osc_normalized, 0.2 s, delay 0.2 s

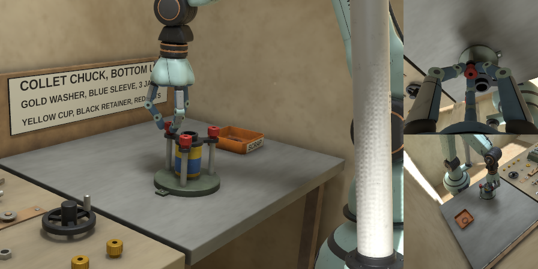R 394 109 126, 0 0 -100, -85 -53 0, 20, tips 0 -18 147, 15 9 147, -16 9 147. Base. Camera -313 936 434, 57 -77 -29, -79 -61 6

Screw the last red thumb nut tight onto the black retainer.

[0.000, 0.000, 0.003, -0.001, -0.001, 0.667, 0.60, 0.000, 0.000, 0.000, 0.000, 0.000, 0.000, 0.000, 0.000, 0.000, 0.000, 0.000, 0.000]
